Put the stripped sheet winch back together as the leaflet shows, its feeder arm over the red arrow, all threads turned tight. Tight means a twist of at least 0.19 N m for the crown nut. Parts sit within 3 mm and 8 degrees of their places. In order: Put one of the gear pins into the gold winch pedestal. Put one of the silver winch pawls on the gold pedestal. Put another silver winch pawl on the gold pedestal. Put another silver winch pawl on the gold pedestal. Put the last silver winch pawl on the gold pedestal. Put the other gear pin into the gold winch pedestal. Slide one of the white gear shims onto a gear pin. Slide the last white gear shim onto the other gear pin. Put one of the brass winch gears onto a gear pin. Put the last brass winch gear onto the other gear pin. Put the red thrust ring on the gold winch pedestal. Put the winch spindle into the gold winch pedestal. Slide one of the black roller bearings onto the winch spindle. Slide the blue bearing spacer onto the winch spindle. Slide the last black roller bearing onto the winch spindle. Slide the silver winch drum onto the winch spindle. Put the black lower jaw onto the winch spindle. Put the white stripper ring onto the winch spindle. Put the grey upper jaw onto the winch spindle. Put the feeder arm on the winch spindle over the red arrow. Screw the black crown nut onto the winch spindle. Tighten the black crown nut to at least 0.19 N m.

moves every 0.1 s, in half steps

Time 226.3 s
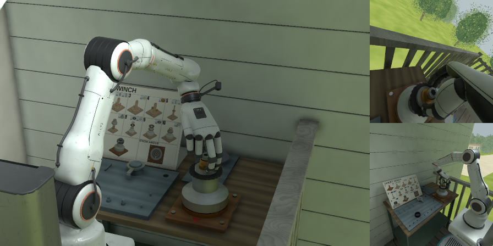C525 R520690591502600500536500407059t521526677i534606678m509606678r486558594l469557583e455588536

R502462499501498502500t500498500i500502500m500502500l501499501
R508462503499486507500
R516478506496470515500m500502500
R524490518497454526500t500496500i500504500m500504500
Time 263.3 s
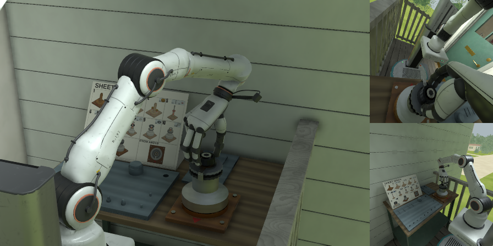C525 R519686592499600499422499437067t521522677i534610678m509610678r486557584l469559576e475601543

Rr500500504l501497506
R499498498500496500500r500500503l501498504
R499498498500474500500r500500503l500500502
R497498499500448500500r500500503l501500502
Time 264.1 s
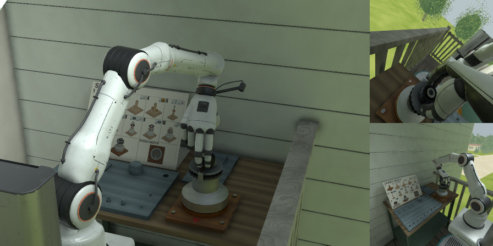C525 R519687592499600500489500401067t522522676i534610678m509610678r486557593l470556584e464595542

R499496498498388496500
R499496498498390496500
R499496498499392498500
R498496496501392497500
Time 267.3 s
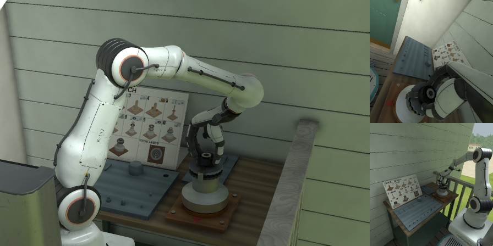C525 R520686592501600502422499562058t522526677i534606678m509606678r486557594l470556584e468586520

R499502498495436504500t500504500i500495500m500495500
R498502496495464503500i500495500m500495500
R499500498496488502500t499499500i500501500m500495500
Rt500503500i500499500m500499500
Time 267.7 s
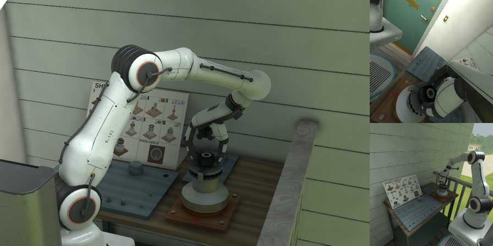C525 R519686593499600501407499536053t522528677i534602678m509601678r486557594l470556584e473591526

R500500496498506501500t500508499i499497500m500498499r500500497l500500498
R498500496498526501500t501513498i499494499m500495498r500500496l501500496
R498500496500552500500r500500496
R498498496500580500500t502513498i499493499m500492498r500500496l501501496
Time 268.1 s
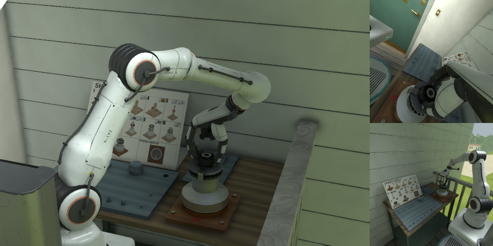C525 R520686592499600500412499548050t521530677i534602678m509601678r486557590l470556581e471589523

R498498496502598499500r500500496l501501496
R498498496502604499500r500501496
R496498497503600496500m500493498r500501496l500501497
R496498497503590496500
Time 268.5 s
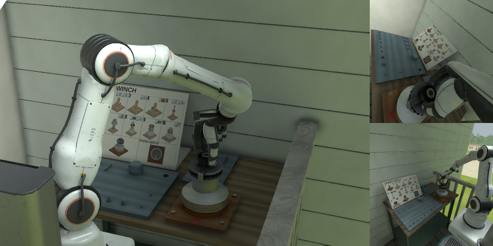C525 R520687593498600500473500596050t521529677i533601678m509600678r486557585l470557576e455580511

R496498497503578496500r499501496l500501497
R496498497501570497500
R496498497500564496500r500501497l500501498
R496500497500552496500r500502498l500501498
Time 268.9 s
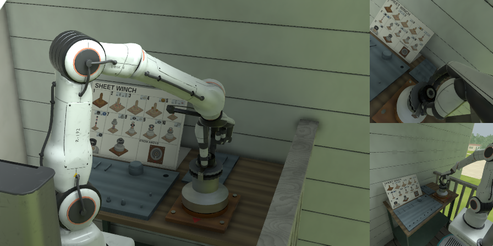C525 R520687592499600500527500596050t521530677i533601678m509600678r486558581l469558573e442577504

R496500497501544497500
R496500497501540497500
R496500497499538498500r499502499
R497500499499534498500
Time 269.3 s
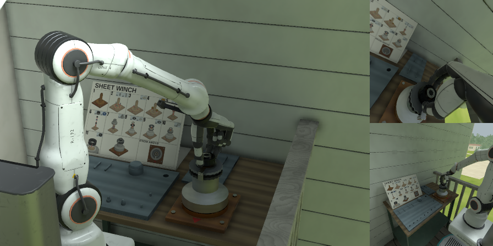C525 R520687592500600501555500584050t521530677i533602678m509601678r486560579l469559572e437576500

R497500499499532498500
R497500499499530498500
R497500499500530500500
R497500499500530500500
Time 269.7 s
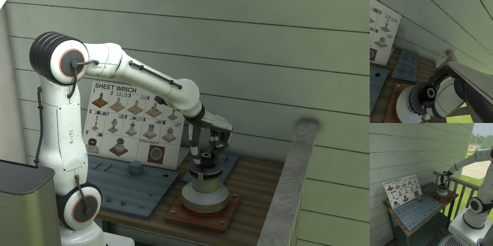C525 R520687592500600501573500568050t521530677i533602678m509601678r485561579l469559572e435576499

R497500499499530498500
R496500500499534498500
R496500500500538500500
R497500499498540501500
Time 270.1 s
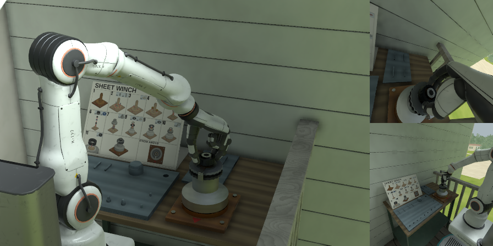C525 R520687592500600501586499551050t521530677i533602678m509601678r485561579l469559572e435576499

R497500499497544499500
R498500501497560499500
R498500501500578500500
R498500501500588500500
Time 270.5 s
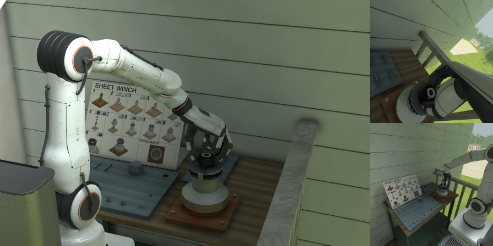C525 R520687592500600500599500513050t521530677i534602678m509601678r485561579l469559572e438577505

R498500501497594499500
R498500501496598502500
R500500500498604501500
R500500500498606501500
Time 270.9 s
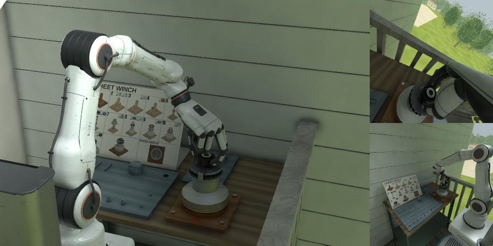C525 R520687592501600501577499437050t521530677i533601678m509600678r485561579l469559572e447581524

R500498500497608504500
R500500500499612503500
R500500500499616503500
R500498500499614503500
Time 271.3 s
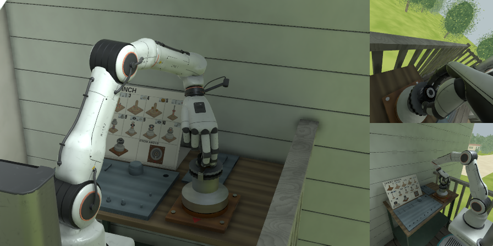C525 R519687592501600499506499400050t522530677i534601678m509600678r485561579l469559572e460592541

R502500499501614502500
R501500497501610502500t502510499i500495499m499495499
R501498497502592504500t501503500i500498500m500498500
R501498497504568503500t500499500i500501500m500501500
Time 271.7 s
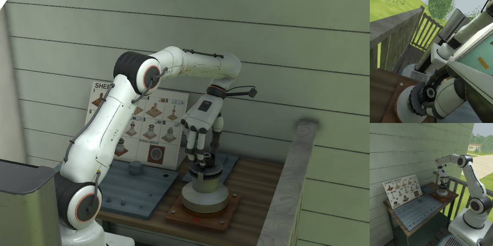C525 R519687592500600498439499420050t521529677i534601678m509601678r485561579l469559572e473601544

R499498498503540501500i500502500m501501500
R499498498t500498500i500502500m500502500
Rt501498500i500503500m500502500
Rt501495500i500506500m500506500r500499502l500499502
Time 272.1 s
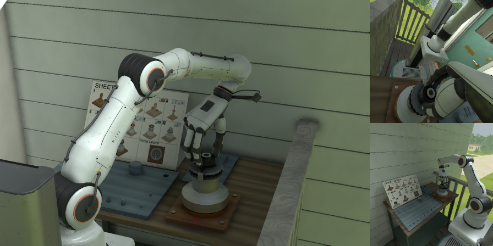C525 R519687592499600499422499438056t521527677i534604679m509603678r485561579l469559572e475601543

Rt500495500i500507500m500507500
Rr500497508l501497507
Rr500498506l501498505
Rr501496506l502497505
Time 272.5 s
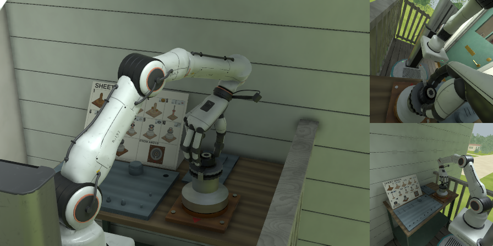C525 R520687592499600499422499437067t521522677i534611678m509610678r486558586l469556578e475601542

R499498498500496500500r501498505l501499506
R499498498500474500500
R497500499500448500500r500500503
R496500500499420498500i500499500r499501502
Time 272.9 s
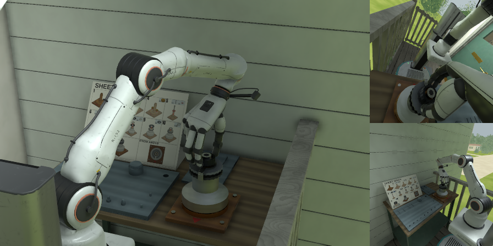C525 R520687592499600500436499423067t521522677i534611678m509610678r487556592l470555584e473600544

R497498499499398498500r499501502l500500501
R497496499499390498500
R498496496497388499500
R498496496497386499500
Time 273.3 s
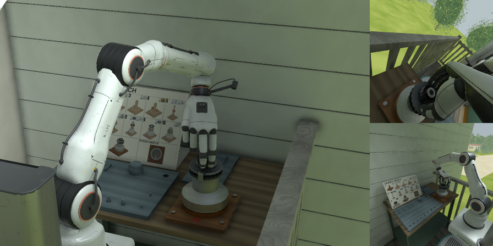C525 R520687592499600499510500401067t521522677i534610679m509610678r486557593l469555585e460592540

R499496498499388498500
R499496498501390497500
R497496499501392497500
R497496499501394497500
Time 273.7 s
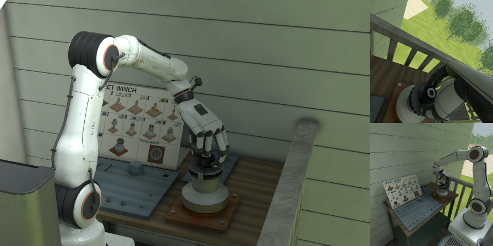C525 R520687592499600499581500441067t521522677i534610679m509610678r486557593l469555585e447581524

R498498496501400497500
R498498496504404498500
R496498497504410498500
R498496496504414498500
